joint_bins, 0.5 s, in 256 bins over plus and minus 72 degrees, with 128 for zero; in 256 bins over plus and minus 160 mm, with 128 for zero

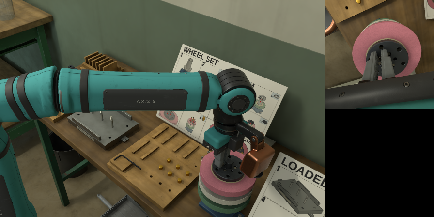R joints 58 -1 96 0 85 57, 374 -495 1007, 0 0 -100, 91 -42 0, 9. Base. Camera -211 -608 1644, 70 34 -62, 44 -90 0

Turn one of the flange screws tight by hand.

129 127 129 128 127 36 55 128 128 128
